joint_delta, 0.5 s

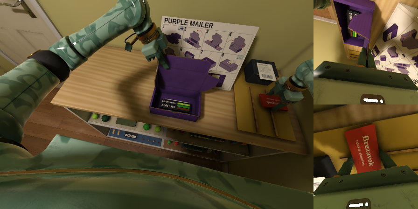R joints 55 39 -37 48 77 -101 -66, 550 -488 32, 1 -10 -99, -100 -6 0, 74. L joints 67 28 -56 93 113 -101 -4, 504 56 208, 0 -51 -86, 100 0 0, 3. Torso joints 353. Base. Camera 124 14 571, 47 10 -88, 21 -98 0

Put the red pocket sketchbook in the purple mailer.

R551546351522602536527490 L501500499500501499501497 B500500500
